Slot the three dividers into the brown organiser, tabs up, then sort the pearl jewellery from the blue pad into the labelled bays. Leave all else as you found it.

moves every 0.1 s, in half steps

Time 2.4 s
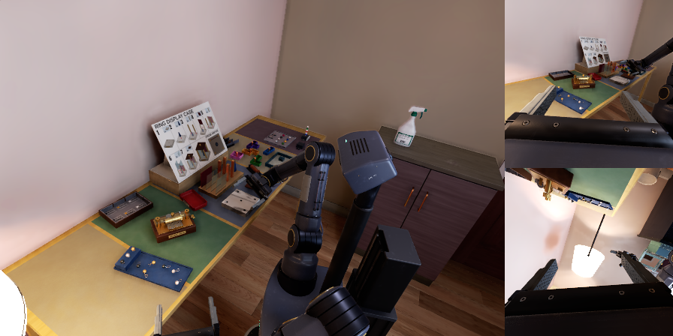C532 R508689490434507426569543442110e576629488 L475667355476507597597500524110e552627327

R502498499 L502498499
R503496505505500497500
R506490517514502493500
R510482531530504488500 L502500499
R515476544542504482500
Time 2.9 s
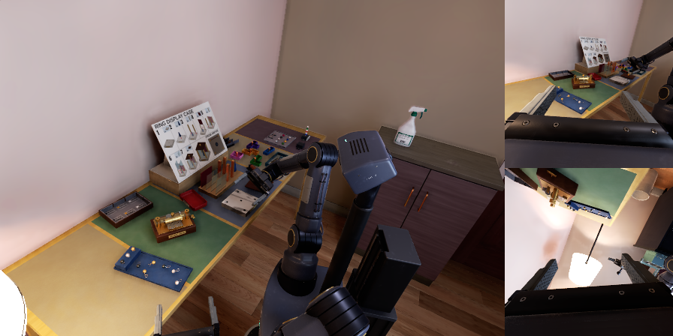C532 R509687494433522429571546447110e577627483 L475667355476507597597500524110e552627327

R516472552547504477500
R518468560550506476500
R520466564555506476500
R521466563557504475500
R521466563554502474500
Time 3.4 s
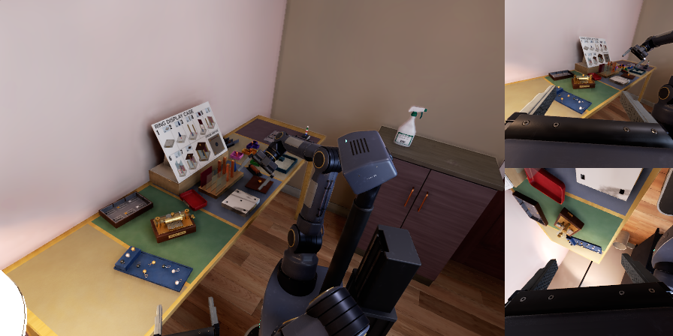C532 R513680508439561449579550465110e580624470 L475667355476507597597500524110e552627327

R520464566554502474500
R520464566552502475500
R523462567552502475500
R524460568553500472500e496498487
R524458568555500471500
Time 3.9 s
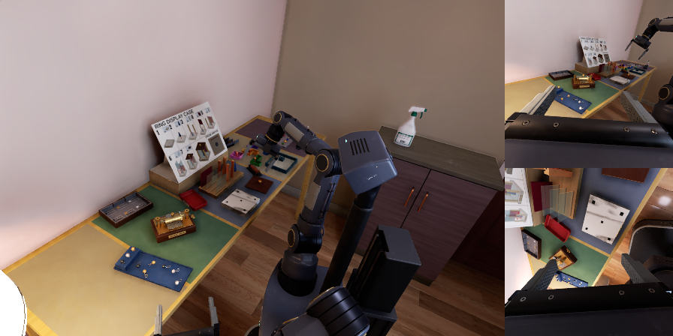C532 R519669527459591490591540489110e581623465 L475667355476507597597500524110e552627327

R524458568553500472500
R524456568553502472500
R525456570552502470500
R524452568552500470500
R526452567551500469500
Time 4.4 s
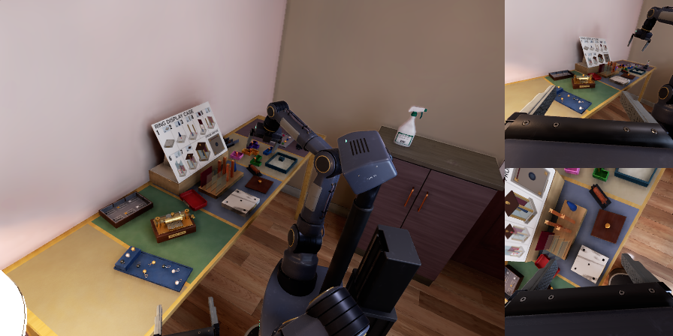C532 R524659543481593530598520501110e580623464 L475667355476507597597500524110e552627327

R523454562548502470500
R520462550540502476500
R515474535528500484500
R510484520515500490500
hold
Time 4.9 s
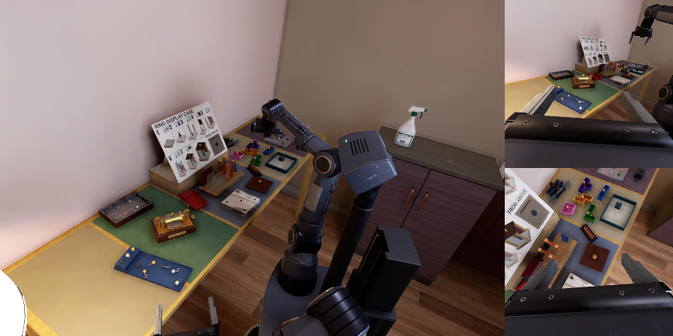C532 R528650555498582557600500503110e579623464 L475667355476507597597500524110e552627327

R503498501502500499500
hold
hold
R502496499e494496496 L502496499
R503488501e494488496 L502488499e500488500
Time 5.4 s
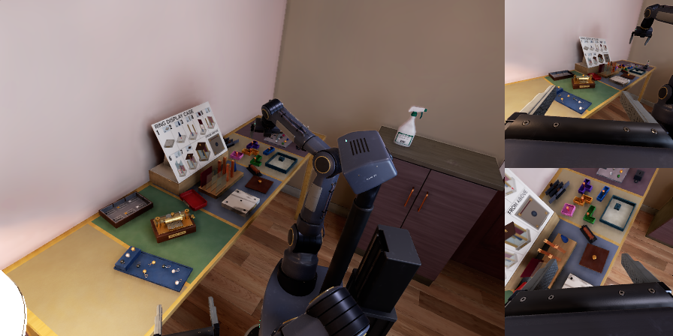C532 R528650555498582557600500504110e579623464 L475667355476507597597500524110e552626327

R503476501e497476499 L502476499e500476500
R500466500e500464500 L503464501e500464500
R502456499e501458502 L503454501e502458499
R502446499e500456504 L501444502e505454502
R502446499e500456504 L500446500e503456501
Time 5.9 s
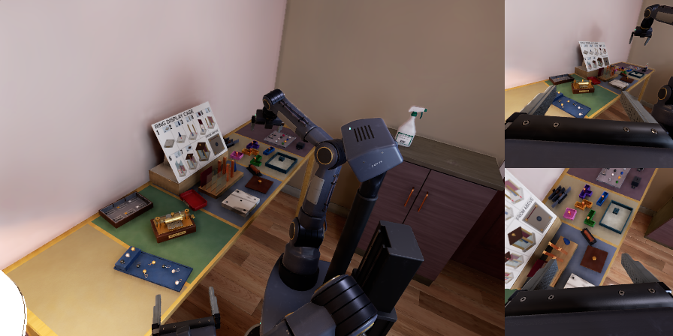C532 R528639555498582557600500504110e579614464 L475656355476507597597500524110e553618327

R501452502e498456501 L502452499e500456500
R503456501e500456500 L503456501e500456500
R502456499e500458500 L502458499e500458500
R502458499e500458500 L502458499e498458501
R502456499e500456500 L502456499e500456500
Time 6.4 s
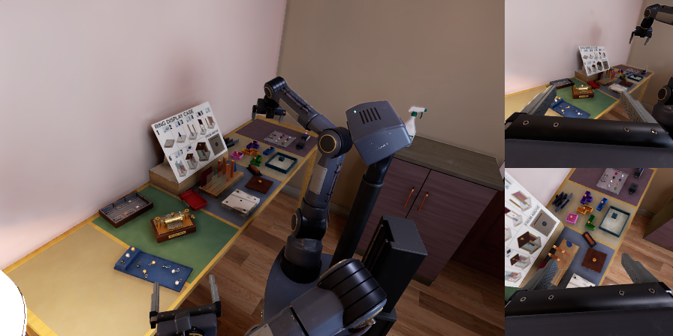C532 R528628555498582557600500504110e578603464 L475645355476507597597500524110e553607327

R503456501e500456500 L502456499e500456500
R502456499e500456500 L503456501e499456498
R502454499e500456500 L502454499e500456500
R502454499e500456500 L503454501e500456500
R503456501e500456500 L502456499e500456500
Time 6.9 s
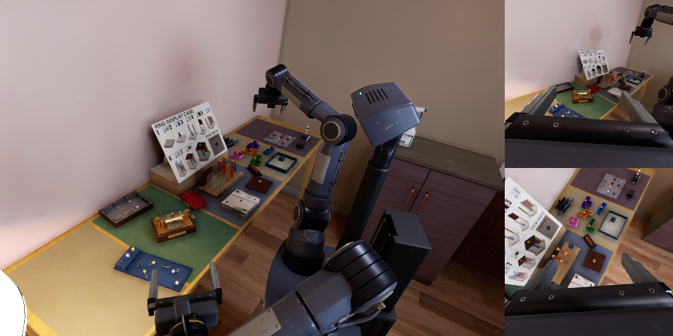C532 R528617555498582557600500504110e578592464 L475634355476507597597500524110e553595327

R503456501e500456500 L502456499e500456500
R502458499e500456500 L500458500e498458501
R502456499e500456500 L501456502e500456500
R502458499e499456498 L503456501e500456500
R503460501e499456498 L503460501e497456499
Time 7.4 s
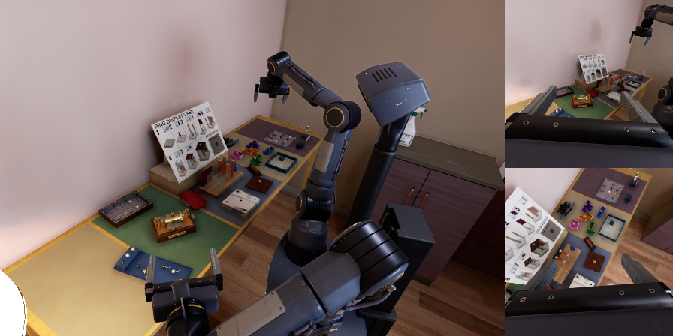C532 R528605555498582557600500504110e578580464 L475622355476507597597500524110e553584327

R502472499e500458496 L502472499e493460499
R502482499e500472496 L502484499e495474498
hold
hold
hold
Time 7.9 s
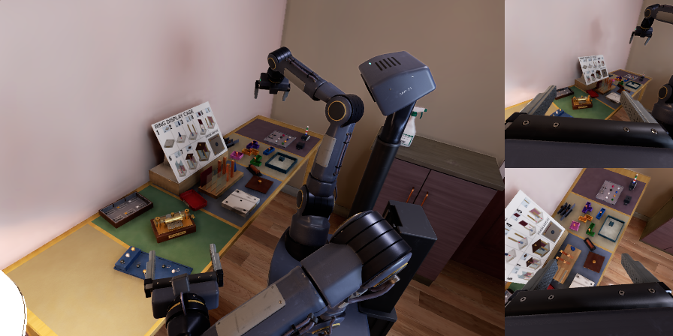C532 R528602555498582557600500504110e578575463 L475620355476507597597500524110e552579327

hold
hold
B500498500
B501491501
B502481503
B503470504
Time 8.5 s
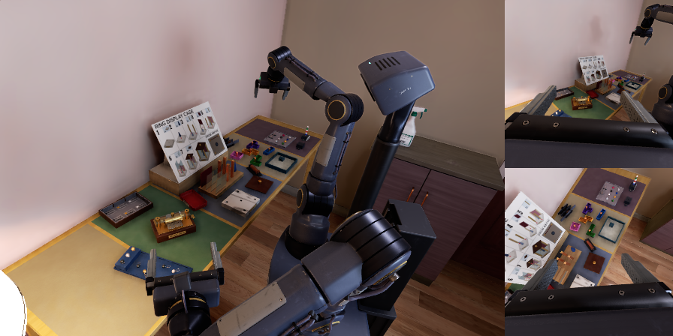C532 R528602556498582558600500504110e578575467 L475620356476507597597500524110e552579331

B504460505
B506449506
B507442508
B507437508
B508432509
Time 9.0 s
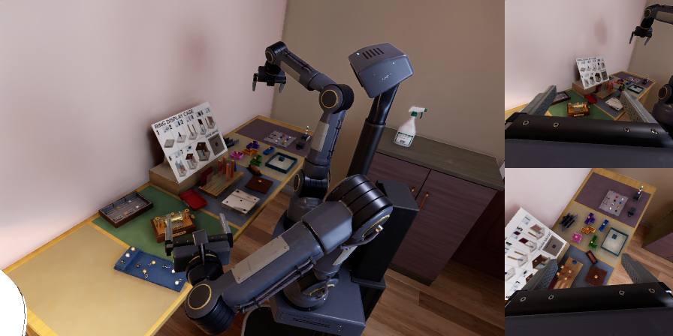C532 R526602583496582557600500506110e579575493 L478620382473507596596500527110e556579356

B508431509
B508430509
L501498497 B508428509
B507432509
B507438508
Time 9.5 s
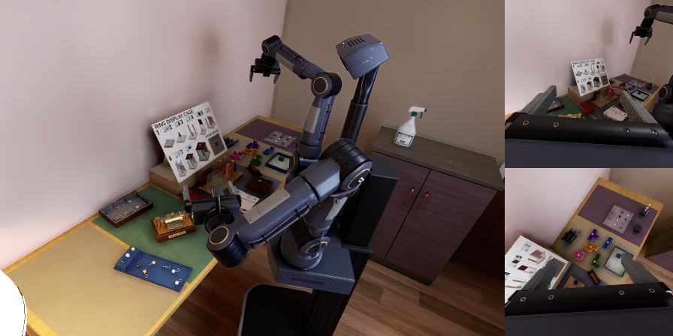C532 R522602614495582557600500509110e578575529 L480619412471507595596500529110e559579392

B506445507
B505453506
B504460506
B503470504
B502482502
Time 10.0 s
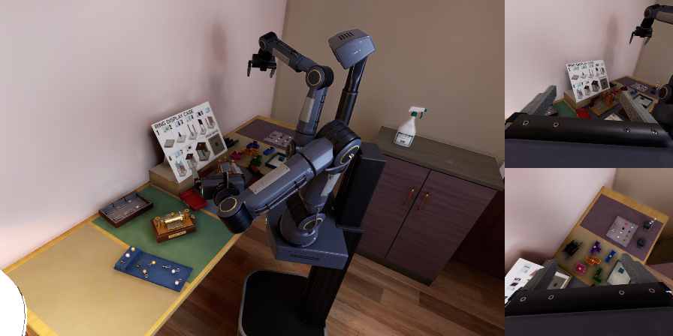C532 R519603640493582557599500512110e576575552 L482619437468507595595500532110e561579414

hold
hold
hold
hold
hold
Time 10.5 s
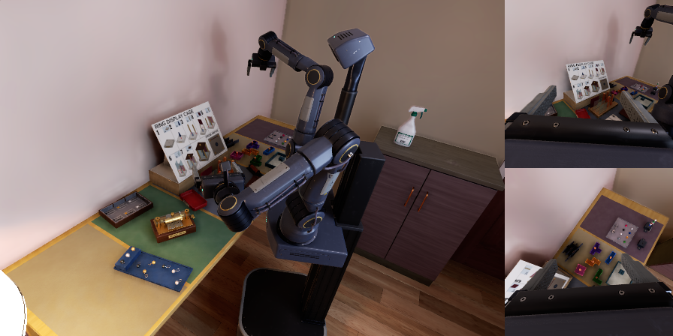C532 R519602640493582557599500512110e576575554 L482619437468507595595500532110e561579416

hold
hold
hold
R499514503497492495460
R497534508497482488460
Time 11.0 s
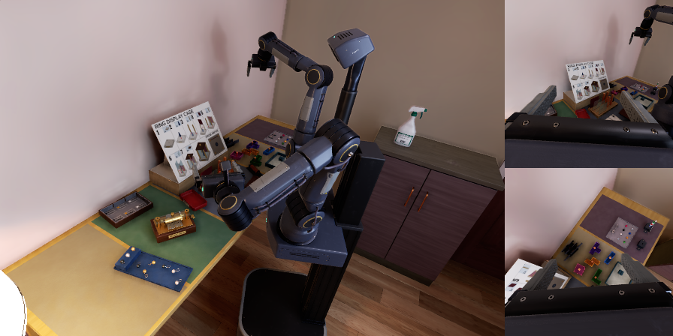C532 R518604641493583556599498515110e576575555 L482619438468507595595500532110e561579416

R494560514492470479460
R490576516490462474460
R487588519488454470460
R485594520488450470460
R485598520489446472460
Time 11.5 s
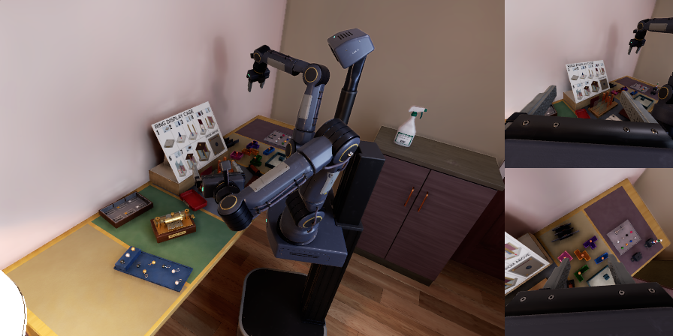C532 R515625646495589546583479552058e575576564 L482619438468507595595500532110e561579416

R485596520487446473460
R487594519488446475472
R487596519486446476500
R488598521487444477500
R485596520487444477500
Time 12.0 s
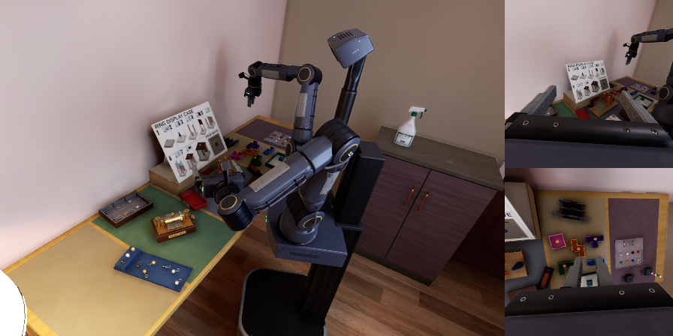C532 R511651651496594532543472586022e572582580 L482619438468507595595500532110e561579416

R485594520486444480500e486538573
R484594521487442482500e488546577
R480592523486442485500
R473586522487442486500
R464580522487442486500
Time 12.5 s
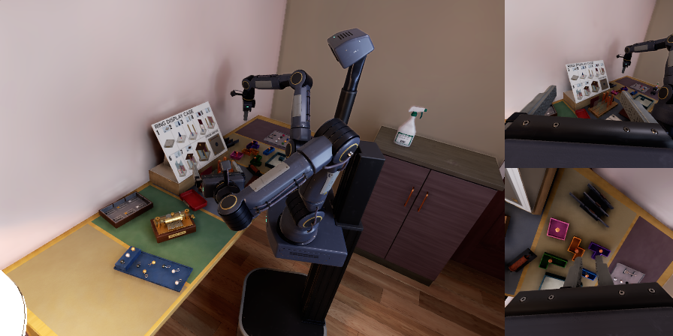C532 R505674657498598519491481598022e567594599 L482619438468507595595500532110e561579416

R458576524486442489500
R449576527485442492500
R445572529486442494500
R440570527486442494500
R441570526487444495500
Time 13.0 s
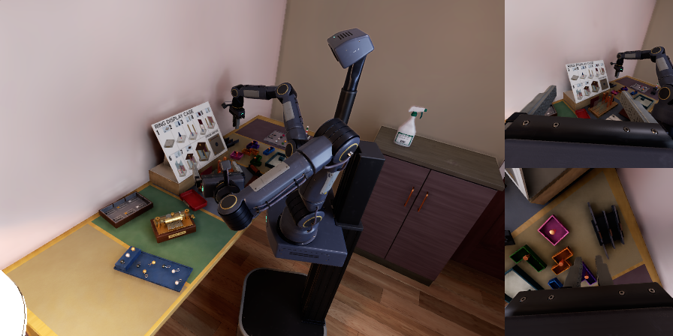C532 R492692664499600505446495584022e555616616 L482619438468507595595500532110e561579416

R454578520490458498500
R470582512496472500500
R487572506498486501500e483554515
R498550501500494500500e496536511
R502526499
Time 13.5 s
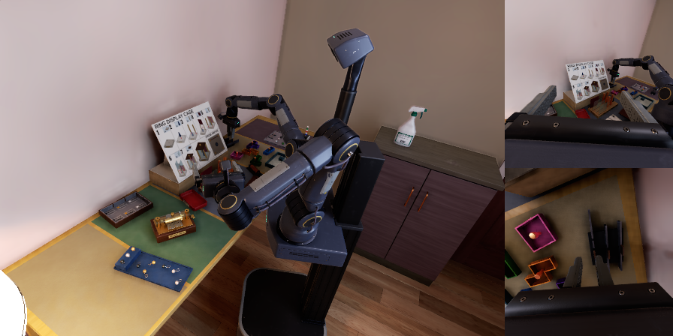C532 R485711667500600499428501569022e546633621 L482619438468507595595500532110e561579416

hold
hold
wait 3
R504496498
hold
R504496498
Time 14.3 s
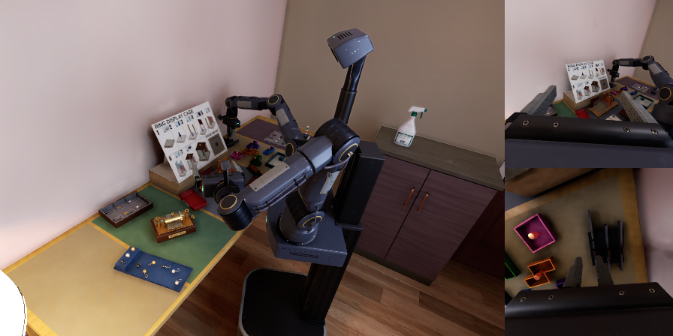C532 R485712667500600500428500569022e546634621 L482619438468507595595500532110e561579416

hold
hold
R498512510501494502500
R496528520501490502500
R498542519500492500500
R500546509500496500500
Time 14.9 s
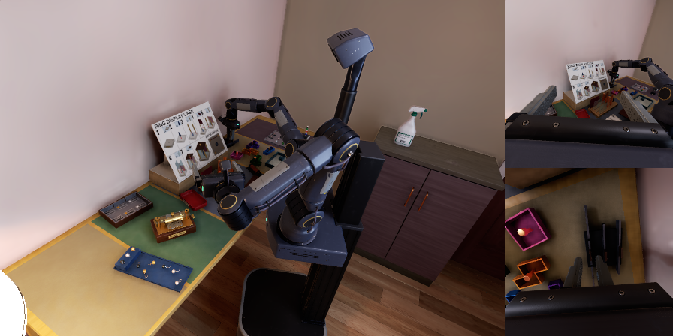C532 R485717670500600500425500566022e544639622 L482619438468507595595500532110e561579416

R500540500
R502532499
R502518499
hold
hold
R501496497500500500478
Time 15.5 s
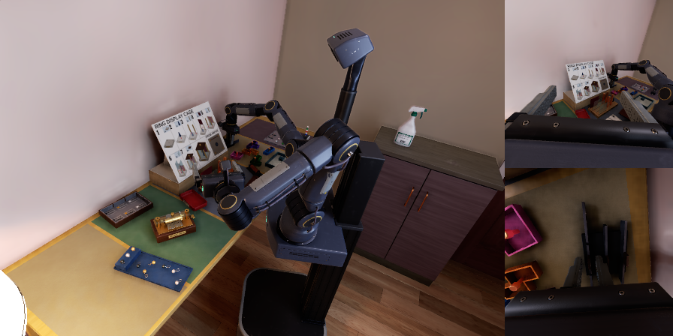C532 R485724670500600500425500566022e543643622 L482619438468507595595500532110e561579416

hold
hold
hold
hold
hold
hold
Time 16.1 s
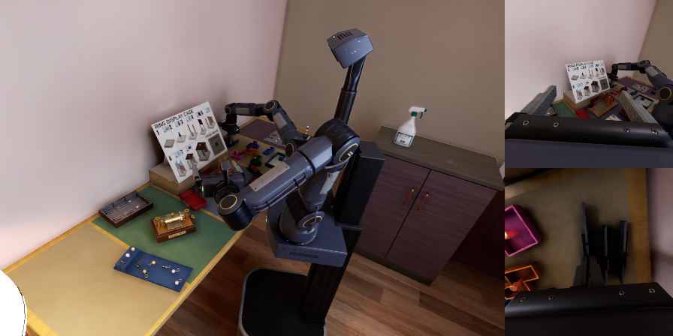C532 R485724670500600500425500566003e543643622 L482619438468507595595500532110e561579416

hold
R502478499
R504456498
R506432495
R514420489
R535422472502498504500
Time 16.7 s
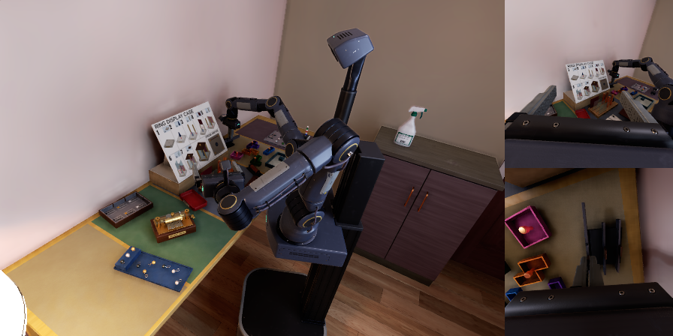C532 R486712669500600500425500566003e545635621 L482619438468507595595500532110e561579416

R557430453503498505500
R576440437503500507500e600398477
R580450431503500507500e595404463
R580454426503500507500e588406449
R577454421503500507500
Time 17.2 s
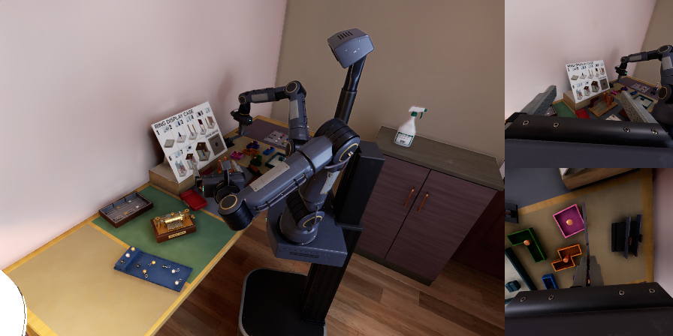C532 R503698655494600504424493565003e568610613 L482619438468507595595500532110e561579416

R568454412503500507500
R553454403503498507500
R536456394504498509500
R519460391504498509500
R501466391504500509500
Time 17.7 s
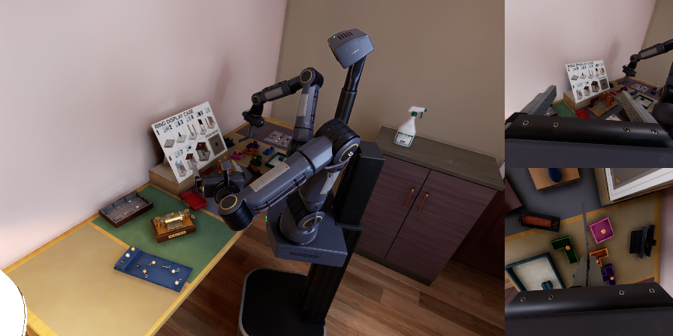C532 R515687630487599508425484564003e577586588 L482619438468507595595500532110e561579416

R488470397502500508500
R487478417501500506500
R490486447503498505500
R494492474
hold
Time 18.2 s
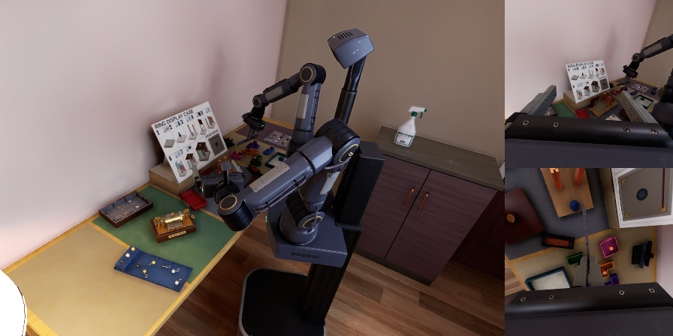C532 R512682612482598511425479563003e572577567 L482619438468507595595500532110e561579416

R500498500498500501500
hold
hold
R503500501
hold
hold
R503500501
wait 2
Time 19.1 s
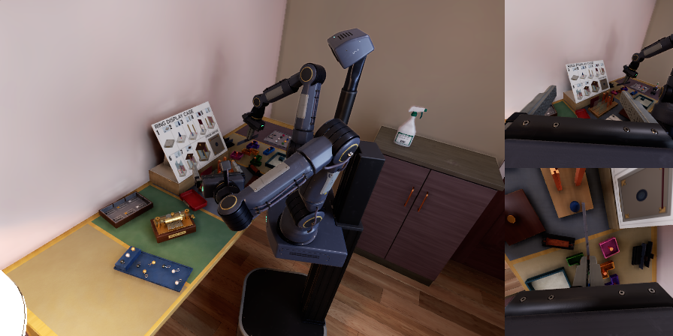C532 R512682612482598510425479563003e572577568 L482619438468507595595500532110e561579416

hold
R500500500 B501502500
B504509500
B509520500
B514530500
B519540500
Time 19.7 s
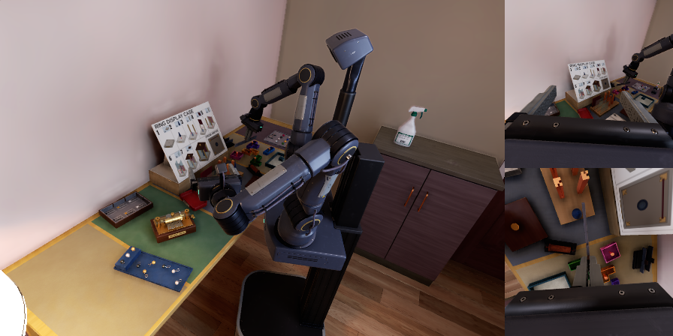C532 R510682608481598510425479563003e569577562 L480619434468507595595501532110e557579409

B523548501
B526555501
B527559501
B529563500
B530564500
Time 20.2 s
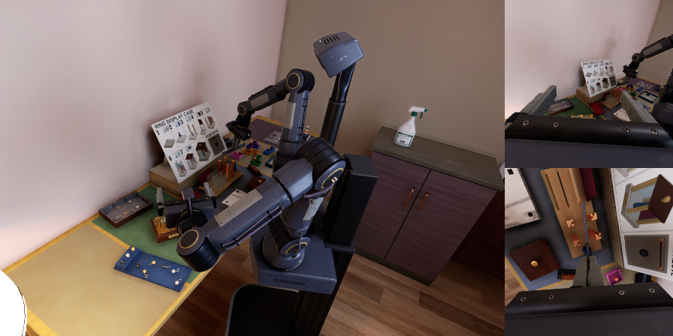C532 R493682579481598510425479563003e553577535 L463619405468507594595500532110e542579383

B530564500
B528560501
B527557501
B524551501
B520542500
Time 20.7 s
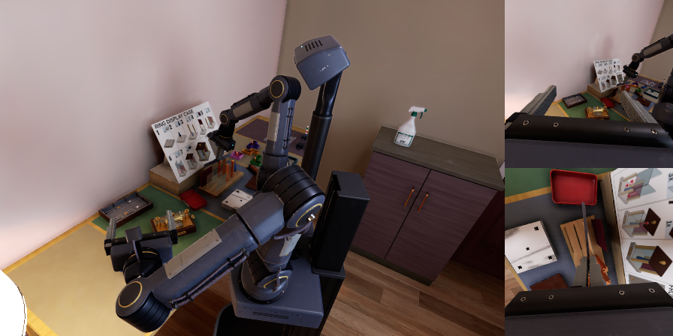C532 R475682549482598511425479563003e536577506 L445620375468507594595500532110e525579354

B516534500
B511523500
B506513500
R504500505
hold
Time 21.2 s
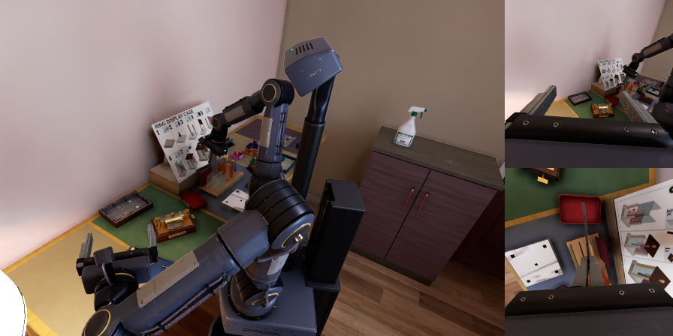C532 R469682539482598510425479563003e530577496 L440619365468507594595500532110e519579344

hold
hold
hold
hold
hold
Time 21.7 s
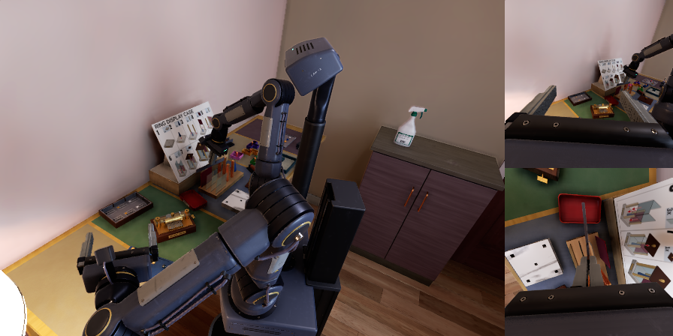C532 R469682540482598510425479563003e530577496 L440619365468507594595500532110e519579344

R489500481
R474502459499500498500
R455506433498498496500
R443508419496498495500
R435510407496498495500
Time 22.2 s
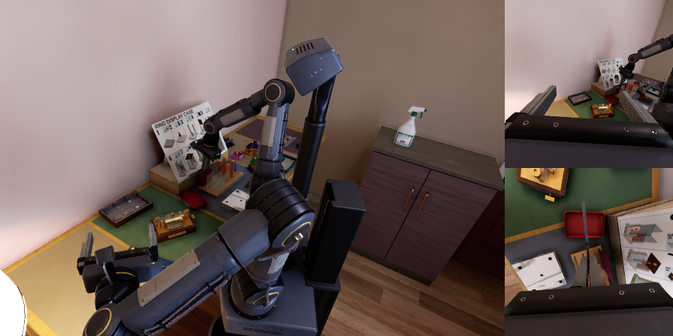C532 R461683527484598509424482562003e531580504 L440619365468507594595500532110e519579344

R435510407496498495500
R433510406496498495500
R429510408496500495500
R423512413496500495500
R418516422496498495500
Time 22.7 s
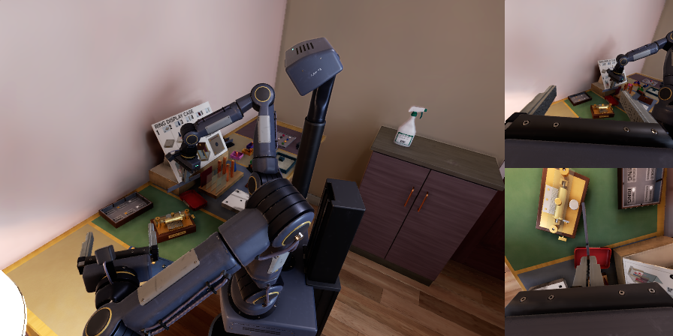C532 R443686504488599505422488562003e516594525 L440619365468507594595500532110e519579344

R408522433496498495500e380568531
R402526447496498495500e380572518
R396530468496498495500e386572504
R395532484496498497500e399570493
R394534500496498497500e407570487
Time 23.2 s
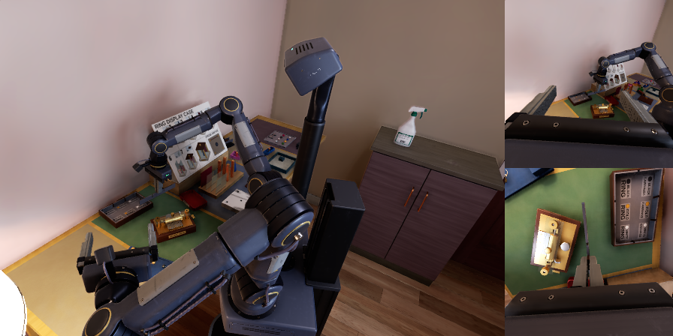C532 R417694493493600501421494561003e486612529 L440619365468507594595500532110e519579344

R393536514496498497500e414572482
R393536522496498497500e418572473
R395536526497498499500e422576467
R399536526497498499500
R409540524497498499500
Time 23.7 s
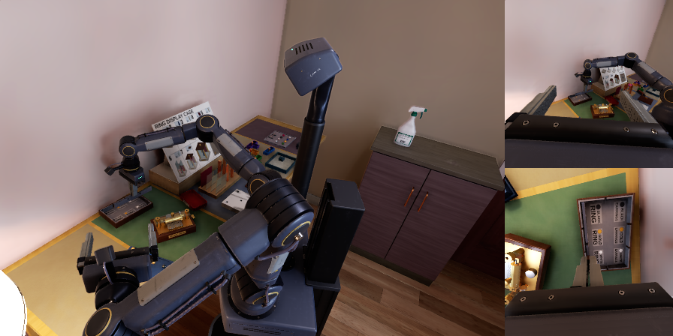C532 R390704497498600498420499560003e465631521 L440619365468507594595500532110e519579344

R440548518
R468554511
R488546508
R497534504
R501516502
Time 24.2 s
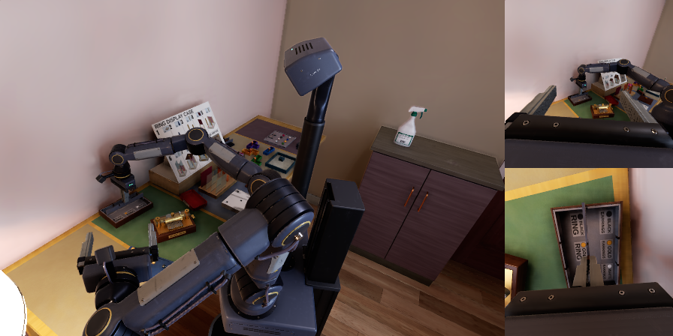C532 R381716499498600498419500559003e458642516 L440619365468507594595500532110e519579344

hold
hold
R503498501499500498500
hold
hold
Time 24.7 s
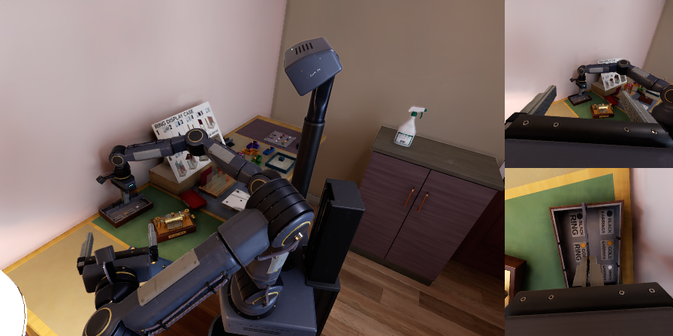C532 R381717499498600497420500559003e458643515 L440619365468507594595500532110e519579344

R500498504
R501500506
R502502504
R503506501
R503506501
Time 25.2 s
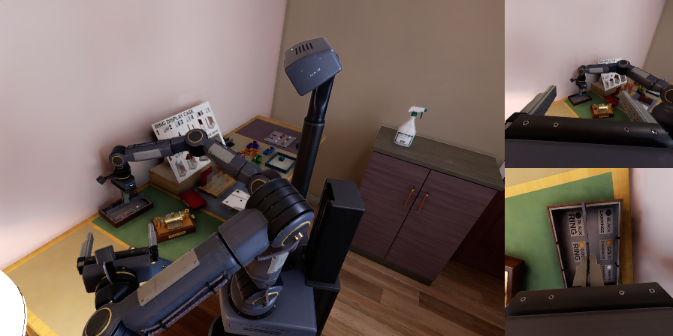C532 R381717500498600497419500559003e457643515 L440619365468507594595500532110e519579344

R503506501
R504504503
R504504503
R503506501
R503510501
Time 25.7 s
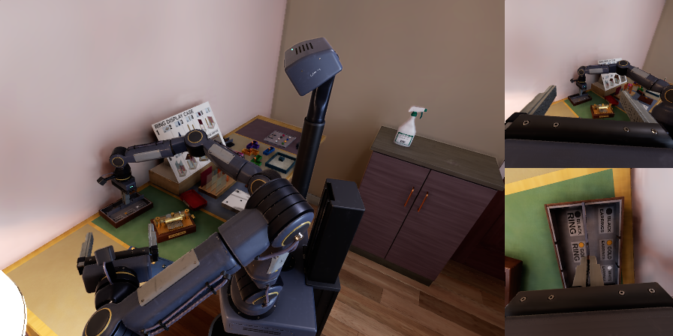C532 R381719500499600498419500559003e457644515 L440619365468507594595500532110e519579344

R502514499502500499500
R502518499504500498500
R502520499
R502520499502500499500
R503518501
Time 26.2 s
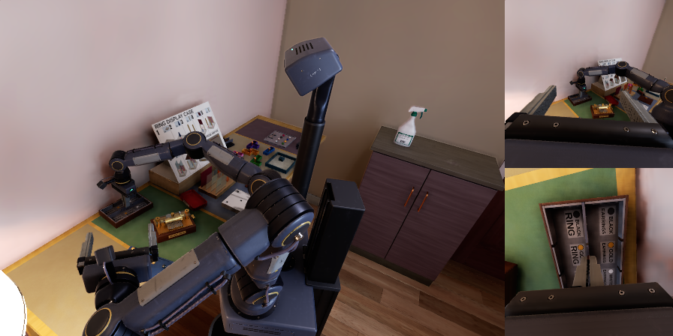C532 R381723500500600500419500559003e456646514 L440619365468507594595500532110e519579344

R502514499
R503508501
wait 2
R503512501
R503514501
hold
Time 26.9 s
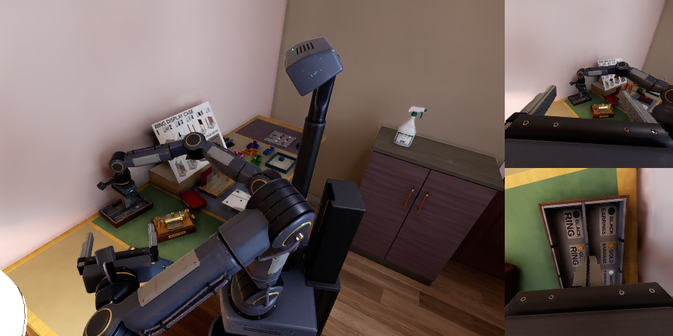C532 R381724500499600500419500559003e456646514 L440619365468507594595500532110e519579344

hold
R503508501499500498510e501512502
R503496501e501506502
R503478501e503492501
R504454500501502502519e507476505
R511428495
